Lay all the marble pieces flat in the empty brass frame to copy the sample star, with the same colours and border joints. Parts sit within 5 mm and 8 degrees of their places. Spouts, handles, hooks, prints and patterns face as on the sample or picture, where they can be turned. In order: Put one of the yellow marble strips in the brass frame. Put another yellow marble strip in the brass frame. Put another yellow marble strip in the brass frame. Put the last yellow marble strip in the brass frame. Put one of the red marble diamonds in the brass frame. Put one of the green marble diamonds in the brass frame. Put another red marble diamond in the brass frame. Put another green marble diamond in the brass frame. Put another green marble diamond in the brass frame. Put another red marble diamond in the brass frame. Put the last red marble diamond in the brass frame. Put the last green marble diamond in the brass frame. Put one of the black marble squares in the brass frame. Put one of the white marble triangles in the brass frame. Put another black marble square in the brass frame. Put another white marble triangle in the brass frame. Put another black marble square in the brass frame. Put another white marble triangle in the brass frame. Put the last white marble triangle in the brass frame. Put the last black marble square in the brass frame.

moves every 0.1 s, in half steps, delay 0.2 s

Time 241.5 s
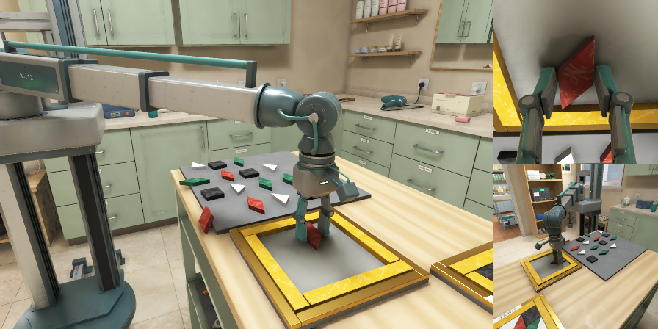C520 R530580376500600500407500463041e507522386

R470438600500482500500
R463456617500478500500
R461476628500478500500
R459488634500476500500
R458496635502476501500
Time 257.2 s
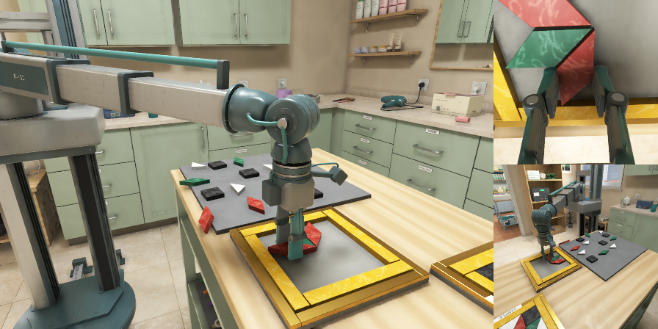C520 R517581364499600500537500407033e495522376

hold
R500502500500498500510
R500502500500498500506
hold
R500500500500500500500
hold
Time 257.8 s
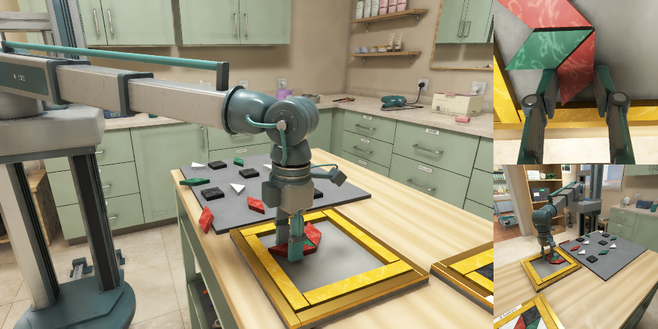C520 R517581364500600500537500407039e495522376

hold
R499476502500500500511
R493454510500502500500
R476432537500508500500
R456428567500516500500
R436440597500522500500
R425458613500526500500
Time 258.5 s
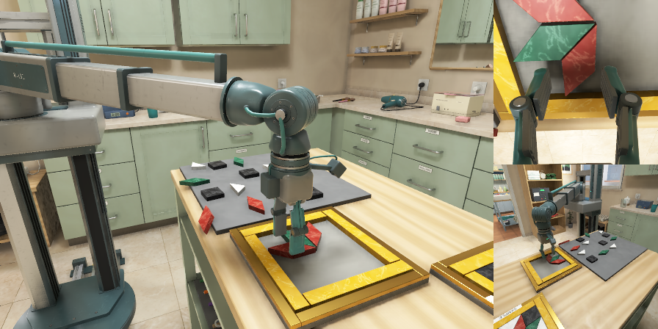C520 R515574367500600500535500406050e492514380

R419476622500530500500
R417488625500530500500
R417496625502530501500
R415500624502530501500
R415500624502530501500
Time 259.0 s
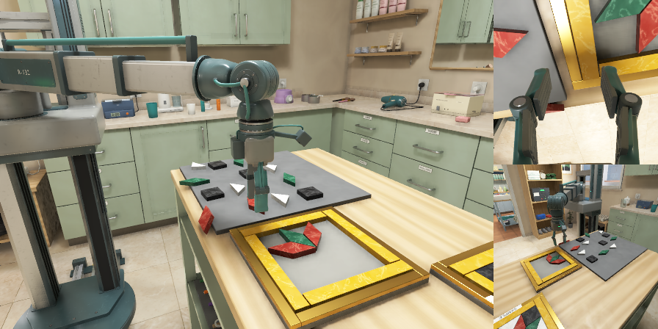C520 R500567390500600500517500401050e475509402

R414500626500530500500
R416500627500530500500
R416500627500530500500
R417500625502530501500
R415500624502530501500
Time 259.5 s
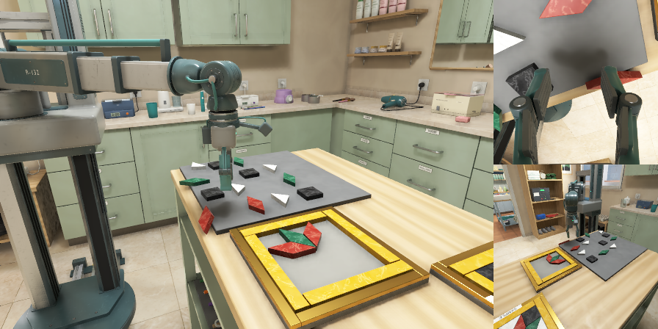C520 R483567415500600500496500400050e457509425

R417502625502530501500
R418506621502528501500
R433516602502522501500
R449524574500514500500
R472522542
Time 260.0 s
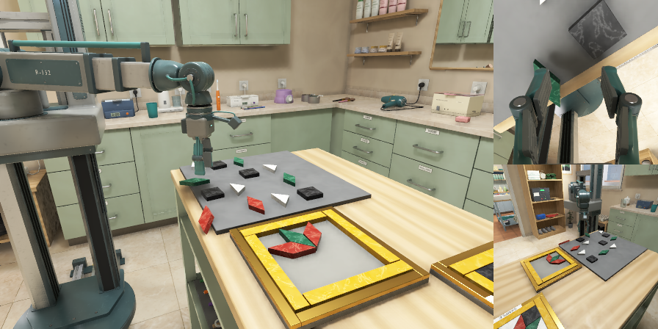C520 R468568437500600500478500403050e443509442

R487514520
hold
R499500502503500499500
hold
hold
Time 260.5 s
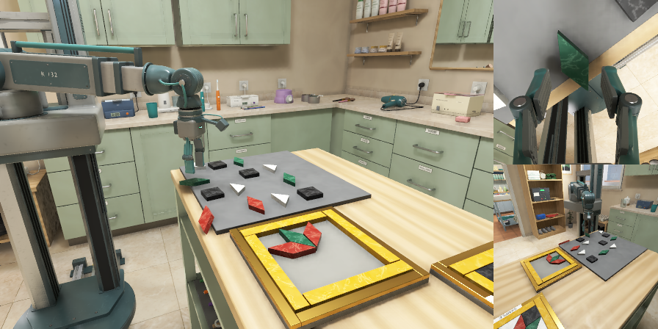C520 R461571447500600500472500404050e436512450

R500500500500500500500
R500512500
R500534500
R502552501
R502558501
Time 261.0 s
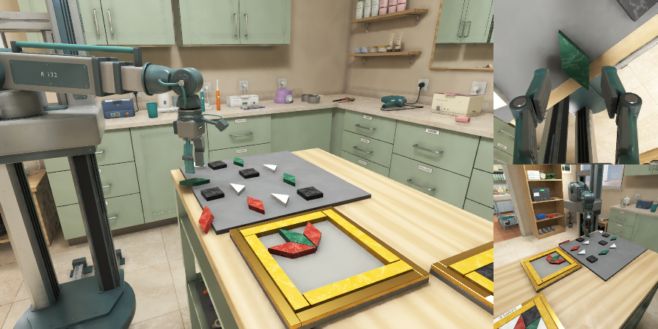C520 R461572447500600500472500404050e436513450

R501546503
hold
hold
R500502500
hold
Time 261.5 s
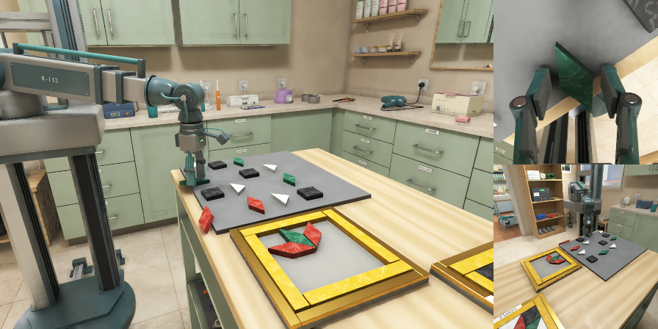C520 R461580447500600500472500404050e437520450

hold
R500500500500500500476
hold
hold
hold
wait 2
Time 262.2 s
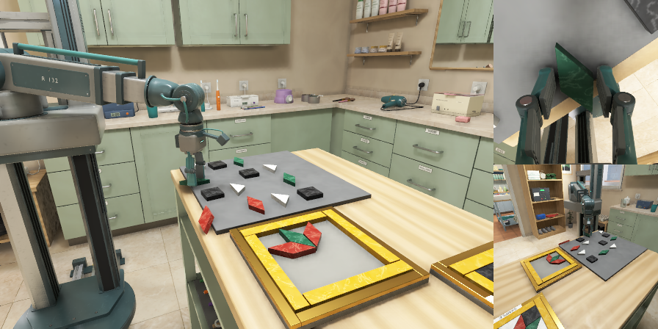C520 R461581447500600500472500404036e437520450

hold
R500500500500500500491
R500488500
R501468498
R517452482500498500500
R543446457500494500500
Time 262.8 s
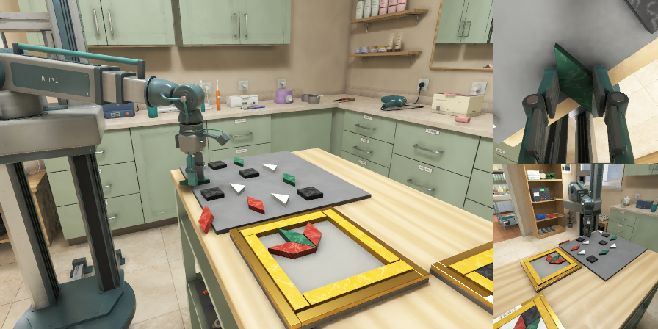C520 R461580447500600500472500404033e437520450

R573458431500486500500
R593474411500480500500
R603488403500476500500
R605496399498474499500
R605498399498472499500
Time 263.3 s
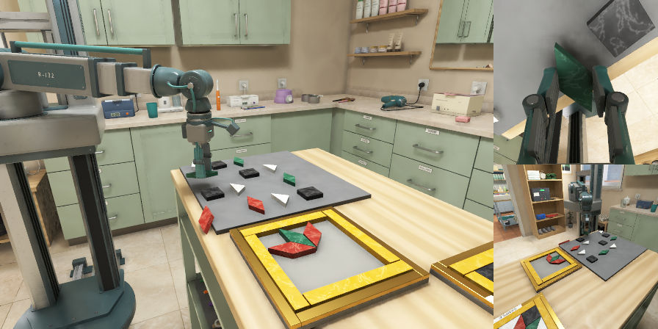C520 R472572436500600501479501402033e450513439

R605500399498472499500
R604500398498472499500
R605500399500472500500
R604500398500472500500
R605500399500472500500
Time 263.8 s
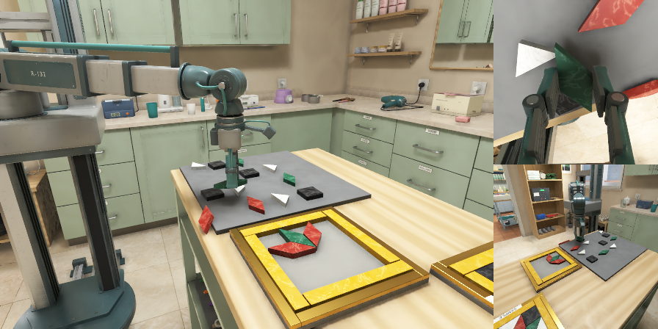C520 R493571416500600500498500400033e471513421

R605500399498474499500
R605498399498474499500
R605498399498474499500
R605498399498472499500
R605502399498472499500
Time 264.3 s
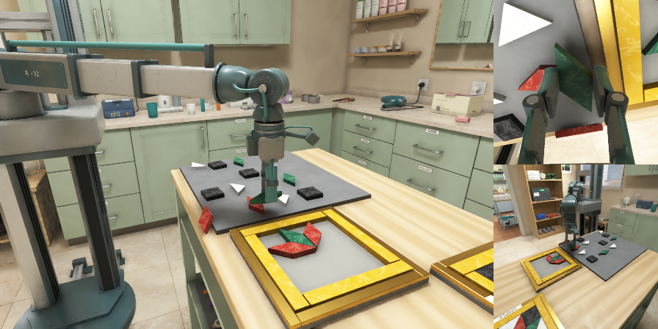C520 R512571398500600500515500401033e489513406

R604506398500472500500
R592514412500478500500
R573524431500484500500
R546526456
hold
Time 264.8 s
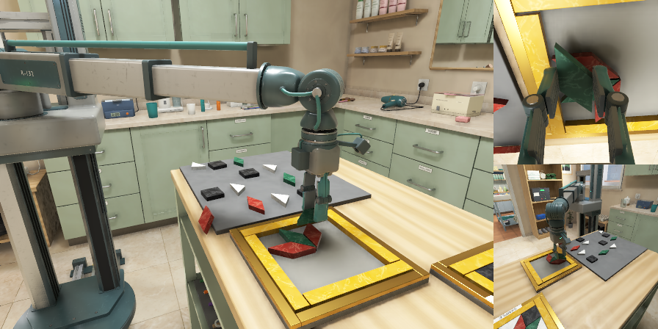C520 R535572377500600500534500406033e513515385

hold
R501502498
hold
hold
R503504499500498500500
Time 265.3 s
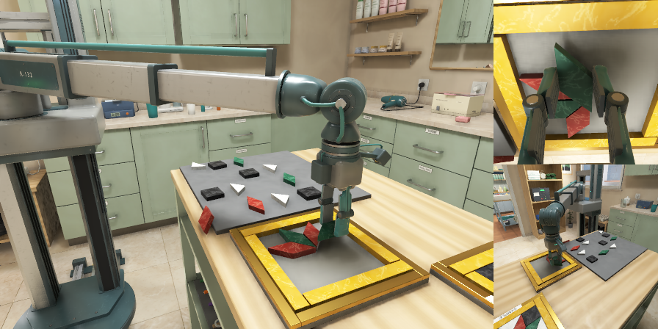C520 R539575373500600500537500407033e516517383

R504508501
R506510502499496502500
R503512502
R502514501
R500518500500500500500
R499522502
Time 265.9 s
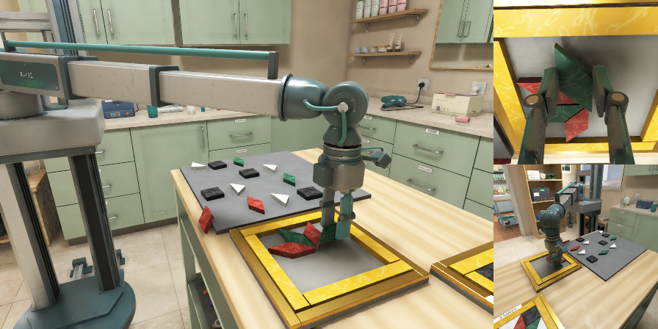C520 R540577373499600500538500408033e517519383

R498522503500502500500
R498516503
R499510502
hold
hold
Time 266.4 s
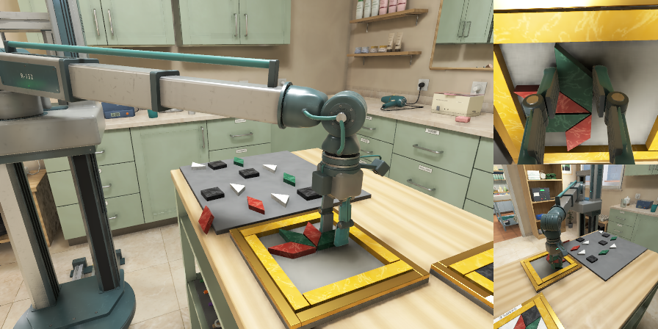C520 R540581373499600500538500407033e517522383

R500502500500500500510
R500502500500500500506
hold
hold
hold
hold
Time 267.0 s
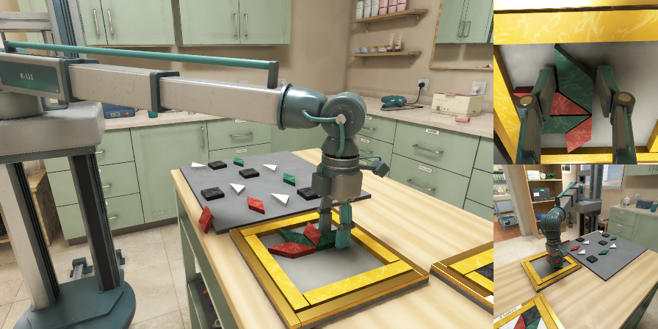C520 R539581373500600500538500407039e517522383

R499480502500500500511
R497458508500502500500
R486436532500508500500
R474428564500516500500
R461440594500526500500
R453456615500534500500
